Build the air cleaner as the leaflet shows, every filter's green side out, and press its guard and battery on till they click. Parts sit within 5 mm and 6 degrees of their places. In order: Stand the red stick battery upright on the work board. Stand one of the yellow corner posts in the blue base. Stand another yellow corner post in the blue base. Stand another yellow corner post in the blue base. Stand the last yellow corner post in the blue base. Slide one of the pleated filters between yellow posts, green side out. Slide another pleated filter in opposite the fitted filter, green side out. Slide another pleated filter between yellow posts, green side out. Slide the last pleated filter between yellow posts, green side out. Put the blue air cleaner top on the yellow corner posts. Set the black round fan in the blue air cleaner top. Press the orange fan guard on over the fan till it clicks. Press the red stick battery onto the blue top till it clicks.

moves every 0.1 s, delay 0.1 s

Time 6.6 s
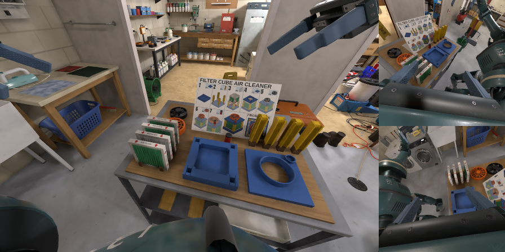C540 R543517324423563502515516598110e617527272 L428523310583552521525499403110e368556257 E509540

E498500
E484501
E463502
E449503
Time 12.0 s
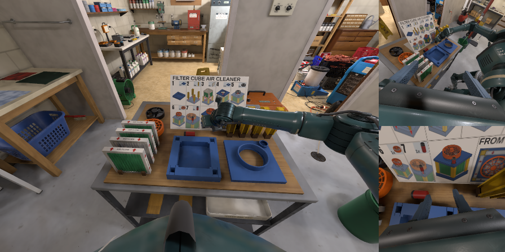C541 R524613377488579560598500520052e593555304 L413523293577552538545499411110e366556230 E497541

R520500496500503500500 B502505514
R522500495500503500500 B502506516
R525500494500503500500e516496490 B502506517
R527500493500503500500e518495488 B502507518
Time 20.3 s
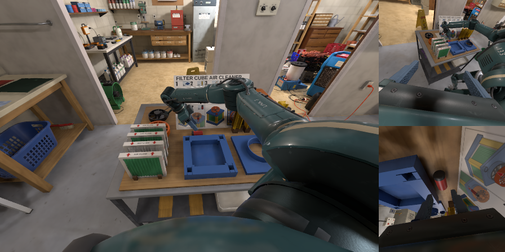C541 R508620383557582499491507599044e537552344 L392523236544552574586499450110e387556156 E464541

hold
hold
hold
R501507501500501500500
R501514501500502500500
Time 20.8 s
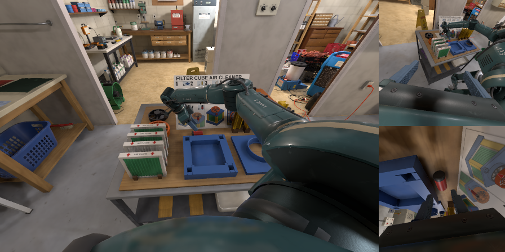C541 R508620384557582500490506599044e537552344 L392523236544552574586499450110e387556156 E464541

R501519501
R500520500
R500519500
R500517500
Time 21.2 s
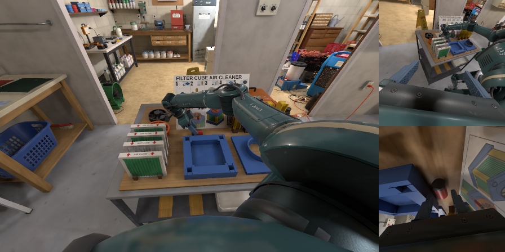C541 R509628384557582499492507599044e534556343 L392523236544552574586499450110e387556156 E464541

R499514500
R500510500
R500506500
hold
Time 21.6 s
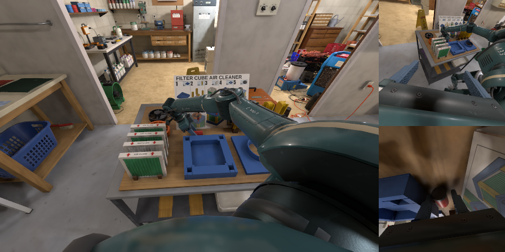C541 R509634384557582499492507599044e532559342 L392523236544552574586499450110e387556156 E464541

hold
R500500500
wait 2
R500500500500501500460
R500500500500501500460
R500500500500500500460
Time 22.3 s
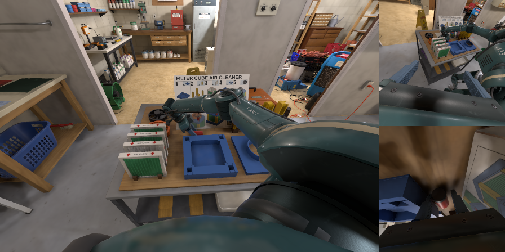C541 R509634384557582499492506600040e532559342 L392523236544552574586499450110e387556156 E464541

hold
hold
hold
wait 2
R499491500500501502500
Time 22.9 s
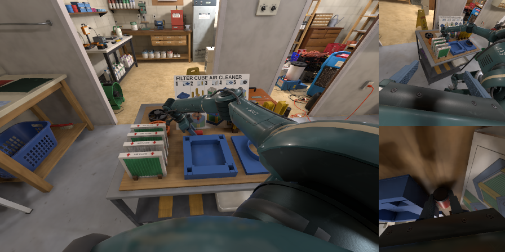C541 R508634384557582499493507600031e532559342 L392523236544552574586499450110e387556156 E464541

R497481500500501505500
R493475501500503511500
R488475501500505515500
R485477501500506518500
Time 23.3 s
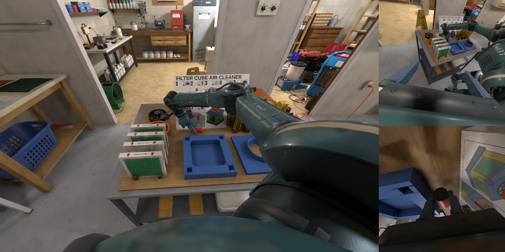C541 R506626384547588497495506600031e537555343 L392523236544552574586499450110e387556156 E464541

R484481501500505518500
R484484501500505518500
R484487501501506518500
R485489501501506518500
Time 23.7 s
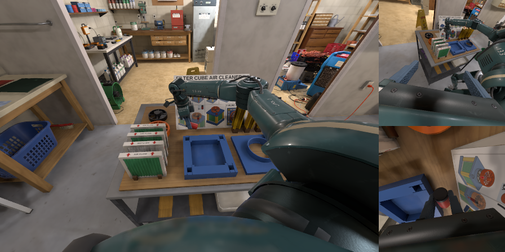C541 R499619384522597495502505600031e546551344 L392523236544552574586499450110e387556156 E464541

R486491501501505519500
R486493501502505519500
R487495501502505518500
R487496500502505518500
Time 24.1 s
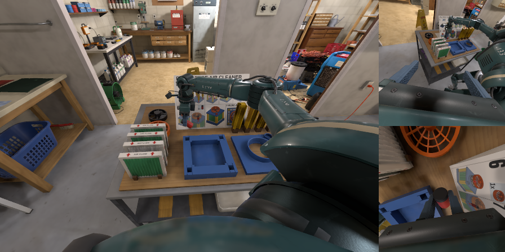C541 R493615385494600497509504600031e556551343 L392523236544552574586499450110e387556156 E464541

R488497500503505518500
R488498500503505518500
R489500500503505518500
R489502499503505519500
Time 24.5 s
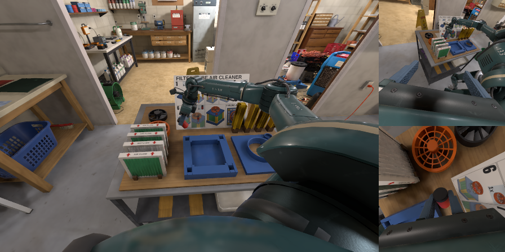C541 R488614385468595502515503599031e565553340 L392523236544552574586499450110e387556156 E464541

R490503499504505519500
R490504499504505518500
R491507499504505518500
R491510499505505518500
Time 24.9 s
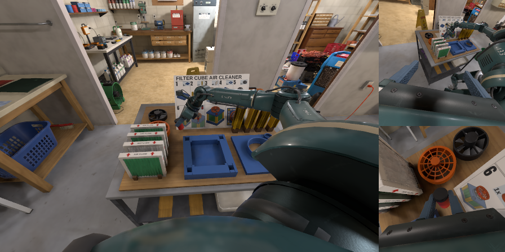C541 R483616385441580512523502597031e576557336 L392523236544552574586499450110e387556156 E464541

R491512499505505518500
R492513499505504517500
R494514499505504515500
R497513499504503511500
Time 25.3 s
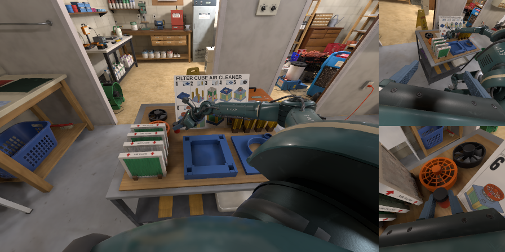C541 R480621384426564520528502596031e579561333 L392523236544552574586499450110e387556156 E464541

R499510499502502507500
R500508500501501503500
R500508501
R500506500
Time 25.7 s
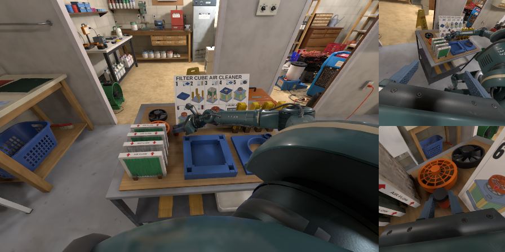C541 R480626384421557524530501595031e580566330 L392523236544552574586499450110e387556156 E464541

R500504500
hold
hold
R500500500
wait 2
R500501500500500500513
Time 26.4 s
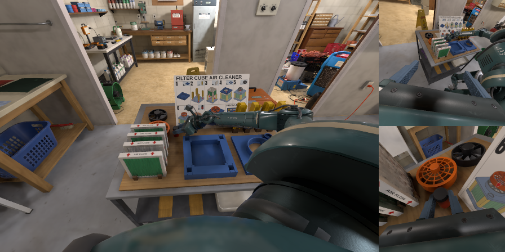C541 R480628384421557524530501595031e580568330 L392523236544552574586499450110e387556156 E464541

hold
hold
hold
R500500499
hold
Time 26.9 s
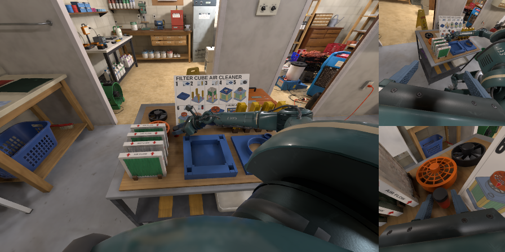C541 R480628384421557524530501595044e580568330 L392523236544552574586499450110e387556156 E464541

hold
hold
R500490500
R501479500
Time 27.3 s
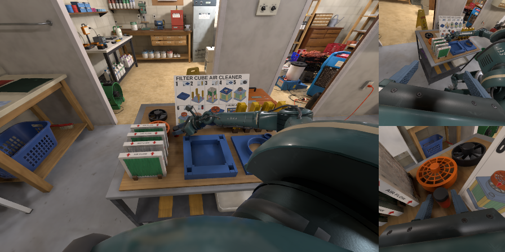C541 R480628384421557524530501595044e580568330 L392523236544552574586499450110e387556156 E464541

R502467500500502499500
R503460498499505497500
R507457494498508495500
R510460491498510494536
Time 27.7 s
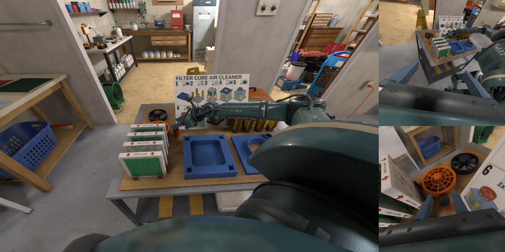C541 R481610383425560528536501593044e585556331 L392523236544552574586499450110e387556156 E464541

R515461487497512493500
R518460484497514492500
R520460482496515492500
R521462481495515492500
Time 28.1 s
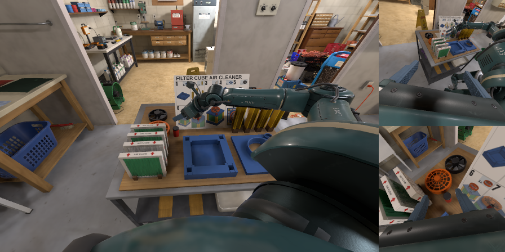C541 R488593376439569539553500585074e592548327 L392523236544552574586499450110e387556156 E464541

R521463479494515492500
R521463478494515493500
R522462478494514493500
R522462477494514493500
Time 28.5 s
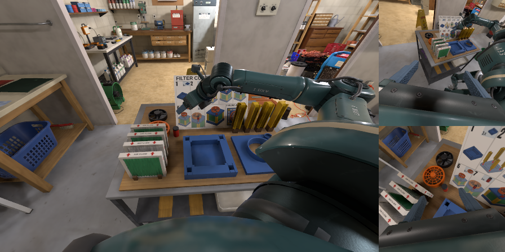C541 R496578368454576545569499572080e594545325 L392523236544552574586499450110e387556156 E464541

R520464478494512494500
R517468480494509496500
R513475485495506497500
R508483490497504498500
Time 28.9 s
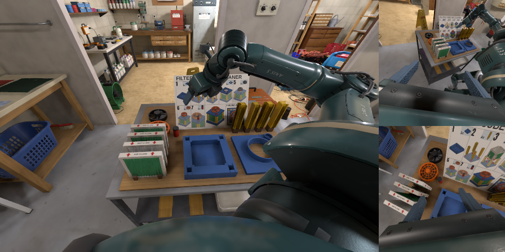C541 R505563360467583545580499560080e594542325 L392523236544552574586499450110e387556156 E464541

R504491494
hold
R500500500
hold
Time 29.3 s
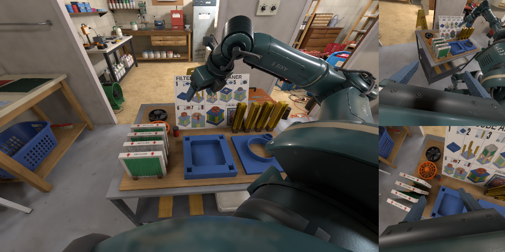C541 R506560358469584545581499558080e594541326 L392523236544552574586499450110e387556156 E464541

hold
hold
B500499498
B499496490
B497491475
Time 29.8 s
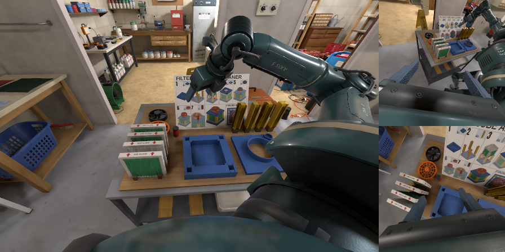C541 R506560358469584545581499558080e594541326 L392523236544552574586499450110e387556156 E464541

B495485459
B494480446
B493477437
B492475431
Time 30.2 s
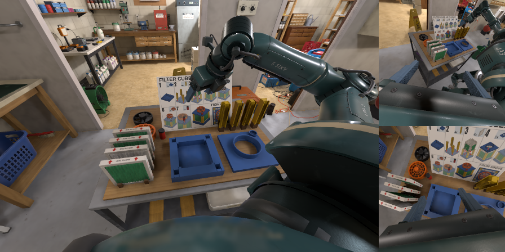C541 R506560358469584545581499558080e594541326 L392523236544552574586499449110e387556156 E464541

B491474428
B492474429
B492476434
B494480443
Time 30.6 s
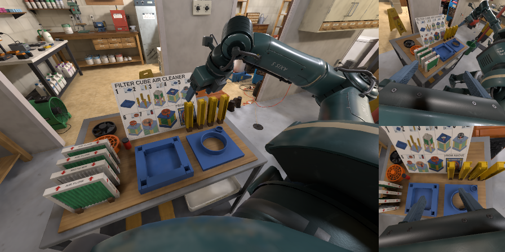C541 R506560358469584545581499558080e593541326 L392523236544552573586499449110e387556156 E464541

B495484455
B497489469
B498495485
hold
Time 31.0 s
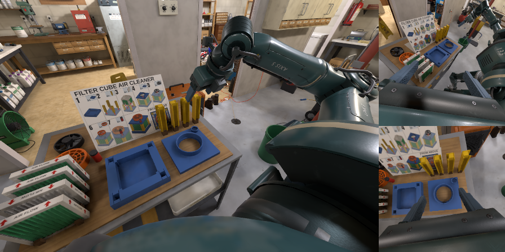C541 R506560358469584545581499558080e593541326 L392523236544552573586499449110e387556156 E464541

hold
hold
hold
hold
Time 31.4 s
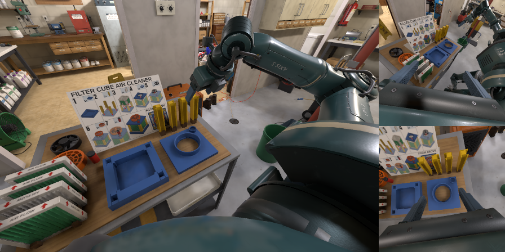C541 R506560358469584545581499558080e594541326 L392523236544552574586499450110e388556156 E464541

hold
hold
E512500
E539500
E571500
